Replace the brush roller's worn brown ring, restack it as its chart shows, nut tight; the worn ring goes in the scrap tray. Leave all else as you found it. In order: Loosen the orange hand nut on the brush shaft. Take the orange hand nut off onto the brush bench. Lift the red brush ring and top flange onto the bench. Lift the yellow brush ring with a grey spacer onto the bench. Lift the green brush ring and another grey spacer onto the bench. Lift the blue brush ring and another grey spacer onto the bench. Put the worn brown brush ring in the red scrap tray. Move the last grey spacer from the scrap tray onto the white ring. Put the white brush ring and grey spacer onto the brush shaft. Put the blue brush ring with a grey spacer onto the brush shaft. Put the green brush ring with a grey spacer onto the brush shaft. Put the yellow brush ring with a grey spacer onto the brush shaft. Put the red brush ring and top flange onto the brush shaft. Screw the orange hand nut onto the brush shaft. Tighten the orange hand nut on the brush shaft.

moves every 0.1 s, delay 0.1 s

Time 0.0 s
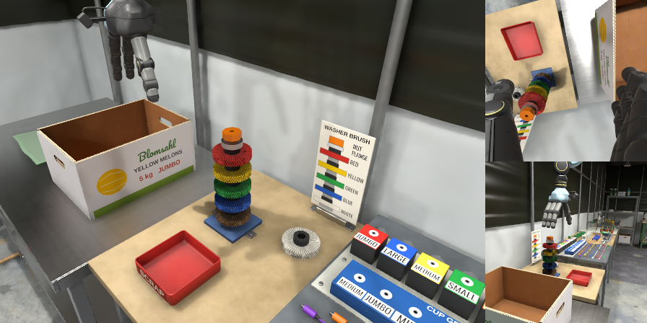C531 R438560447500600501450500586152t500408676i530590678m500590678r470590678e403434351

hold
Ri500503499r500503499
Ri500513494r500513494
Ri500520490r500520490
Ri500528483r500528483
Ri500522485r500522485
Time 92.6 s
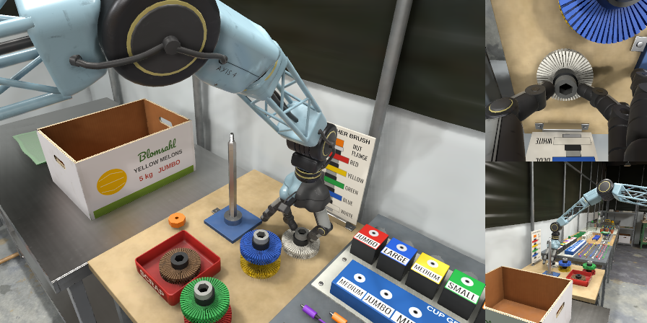C531 R536650421503600509429496570034t500470675i530603673m500527678r470598675e473511345

R499491499t500493500i500513491m500507500r500515491
R499488499t500490500i500510493m500510500r500516490
R499489499t500488500i500506495m500511500r500516489
R499488499t500487500i500510492m500511500r500511491
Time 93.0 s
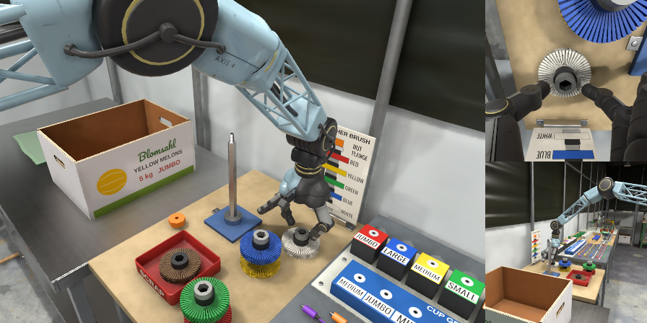C531 R535646420504600509429496570051t500462676i530614666m500536678r470615665e472508345

R499487499500501500500t500487500i500510492m500512500r500507494
R499488501499503500500t500487500m500512500r500504496
R498490503499504501500t500487500m500512500r500503498
R497492506499505501500t500487500i500503498m500512500
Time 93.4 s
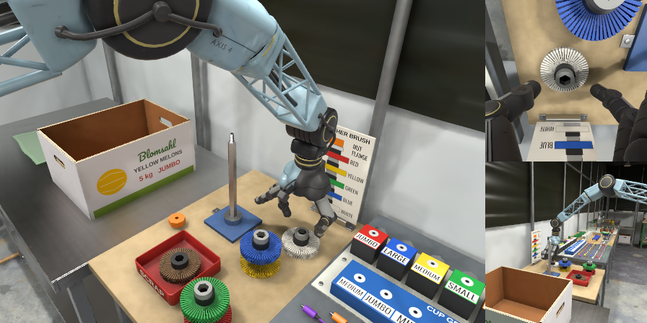C531 R535641421503600508431497573082t500446676i530622659m500552678r470624657e471503345

R497494507498506501500t500487500m500512500
R497499507498507502500t500489500m500511500
R498503506498507502500t500493500i500501499
R499505503498507501500
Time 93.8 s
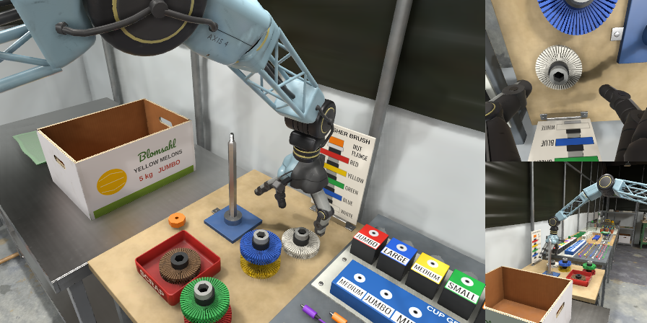C531 R534640423502600505438497578106t500434676i530624657m500564678r470625657e470503348

R500506502499507501500
R501509499499506502500
R504509495498506502500
R504508494499506501500
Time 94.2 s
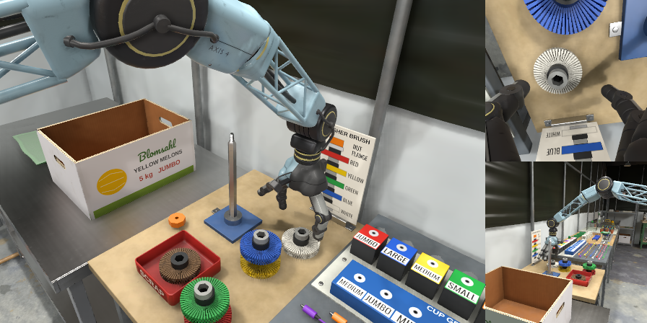C531 R534643423499600503447498585110t500432676i530625657m500566678r470625657e469509351

R503507494499505501500
R503505495
hold
R500499500
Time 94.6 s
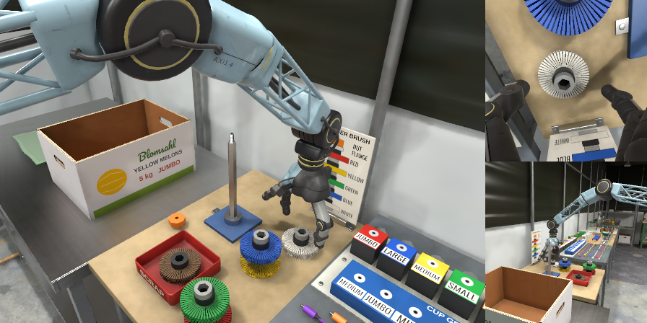C531 R535646421498600502451498587110t500432676i530625657m500566678r470625657e470511351

hold
hold
hold
R500509500
R500519500t500505500m500499500
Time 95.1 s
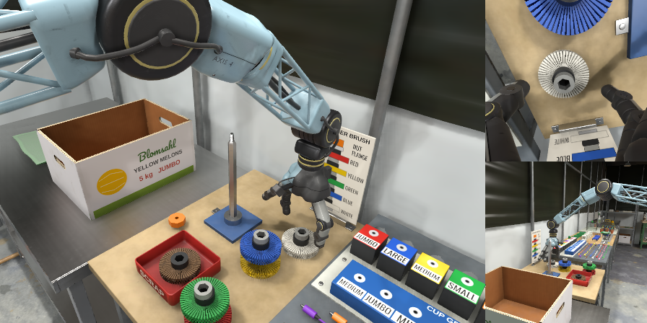C531 R535645421499600502451498587110t500432676i530625657m500566678r470625657e470512351

R500526500t500508500m500495500
R499526499t500511500m500492500
R499521499t500510500m500489500
R500514500m500489500
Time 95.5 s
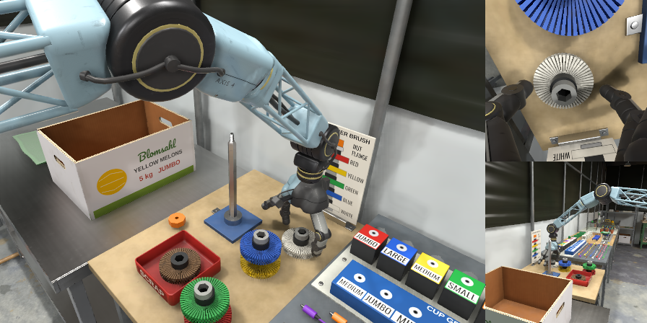C531 R535656421498600501451498587097t500440676i530625657m500560678r470625657e471520352

R500507501t500499500i500499501m500493500r500499501
R499503500t500500501i500494505m500492500r500497503
Rt500505500i500493506m500488500r500495504
Rt500509500i500492506m500487500r500494505
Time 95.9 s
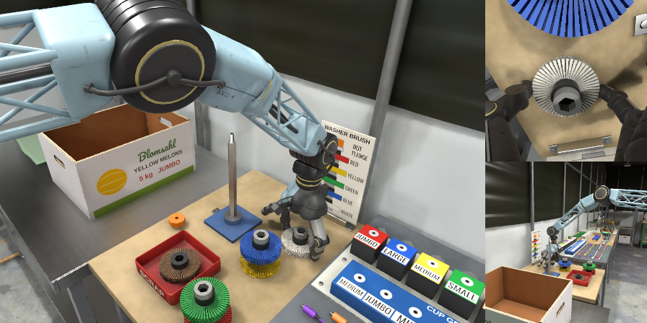C531 R535659421499600502451498587093t500440676i530623658m500556678r470624658e471521353

Rt500511500i500492506m500487500r500495504
Rt500512500i500493505m500485499r500493505
R500498500t500513500i500493505m500484499r500494505
R499491500500501500500i500494504m500482499r500494504
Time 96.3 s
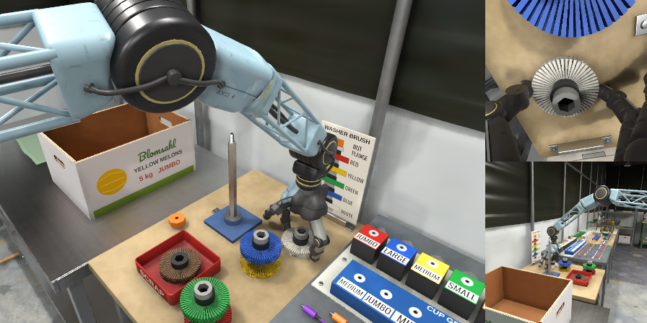C531 R535659421499600502451498587091t500440676i530613666m500555678r470615664e471521353

R498480501500504500500t500514499i500495503m500481498r500495503
R495463503500510500500t500515499i500496502m500479498r500498501
R491450506500515500500i500496502m500478498r500496503
R486443507500517500500t500516499i500497502m500476498r500494503
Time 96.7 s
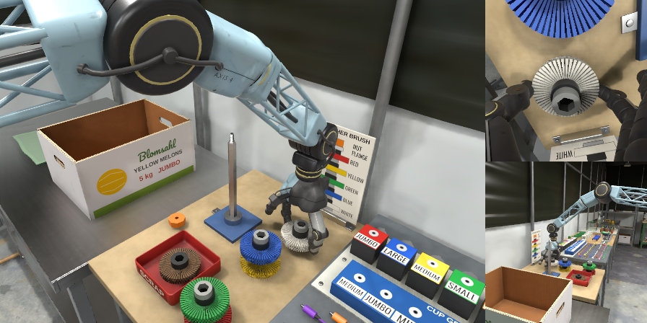C531 R534647422499600502461498592090t500441676i530606670m500555678r470610668e468508353

R481442508500517500500t500517499i500497502m500475497r500495503
R479441507500516500500
R478442507500516500500t500518499i500496502m500472497r500496502
R477442508499517501500t500519499i500496502r500495503
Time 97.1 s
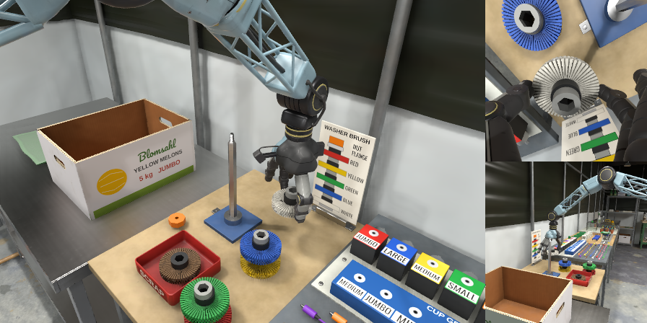C531 R527625425500600503482497598090t500441676i530604672m500555678r470605671e462490353

R476443508499517501500t500520498i500496502m500470496r500494503
R473444509500517501500t500521498i500496502m500469495r500495502
R471446510500517501500t500522498i500496502m500467495r500496502
R468450513499518501500i500496502r500497502
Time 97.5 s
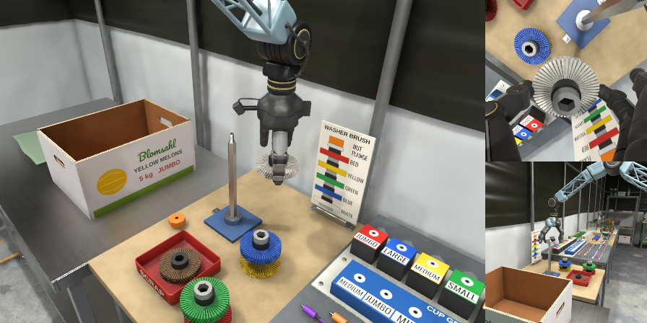C531 R514598429501600503511497599090t500442676i530599674m500555678r470598674e447466353

R464457517499519501500
R461472521499519500500
R460487523499517500500
R467500521500513501500
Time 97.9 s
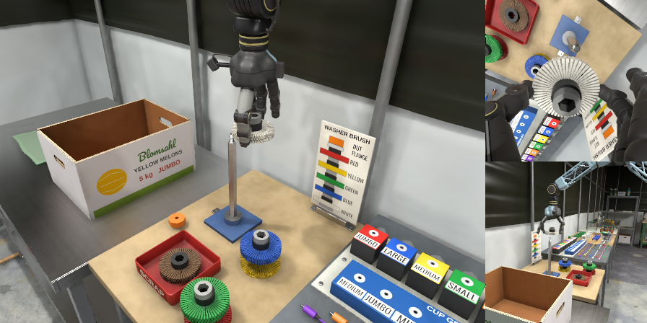C531 R498582437502600502539497592090t500442676i530596676m500555678r470596676e433456357

R477505515500508501500
R489503507
R497501502
hold
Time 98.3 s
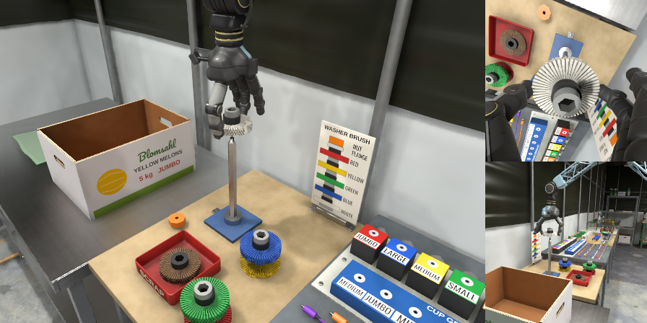C531 R490583443501600502548498587090t500442676i530596676m500555678r470596676e430456360

hold
R500508500500501500500
R499517501
R500525501
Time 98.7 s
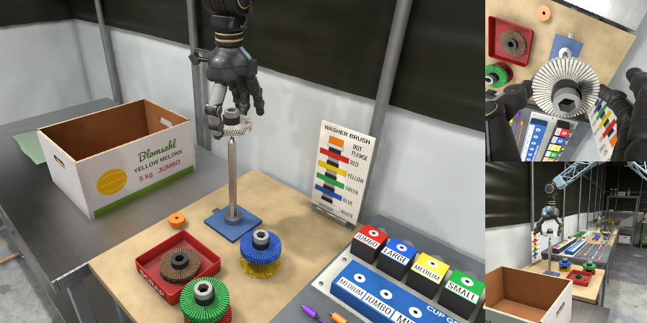C531 R490584443501600502549498587090t500442676i530596676m500555678r470596676e430457361

R500528500
R500529499
R500529500
R499527500499500497500
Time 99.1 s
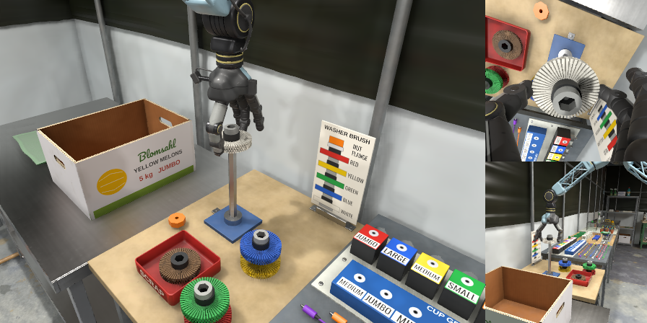C531 R490598443501600502549498587090t500442676i530596676m500555678r470596676e434464365

R498525500497500494500e493510515
R497522501493500486500e480508524
R495521502488500479500e467510535
R494520502486500474500e459515542
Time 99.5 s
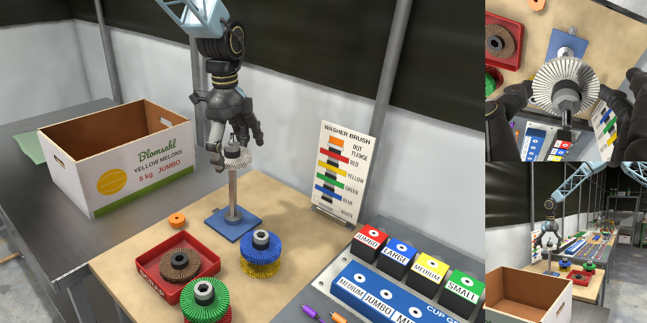C531 R490609443515599494549498587090t500442676i530596676m500555678r470596676e427468375

R494522502484500472500e457524546
R496526502486500475500e459533546
R497534502491499482500e466537540
R499544501495499490500
